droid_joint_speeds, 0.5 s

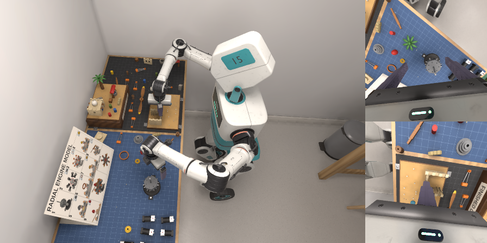R joints 99 36 -98 105 -83 86 -14, 438 -137 87, 0 0 -100, 99 -14 0, 0. L joints 133 38 -132 95 -58 76 -104, 480 241 168, 0 0 -100, -59 81 0, 128. Torso joints 300. Base. Camera 426 680 1314, -8 -52 -85, -100 9 4

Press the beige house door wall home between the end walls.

[-0.02, 0.00, -0.01, 0.00, -0.03, -0.02, 0.00, 1.00, 0.00, 0.00, 0.00, 0.00, 0.00, 0.00, 0.00, 0.00, 0.001, 0.000, 0.000, 0.000]
